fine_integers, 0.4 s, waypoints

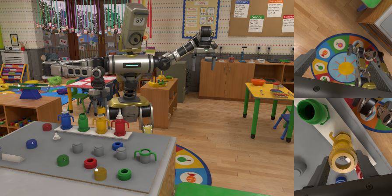R 327 -215 158, 0 0 -100, -59 81 0, 54. L 337 386 370, 0 0 -100, 0 -100 0, 110. Base. Camera 1593 -222 571, -94 20 -27, 21 98 0
32707,-21513,15785,-9755,29832,21,5389,33719,38618,37023,31415,5,2,11000,0,0,0

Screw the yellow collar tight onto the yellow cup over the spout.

32688,-21644,13125,-9731,29841,17,4791,33742,38585,37035,31416,6,1,11000,0,1,1
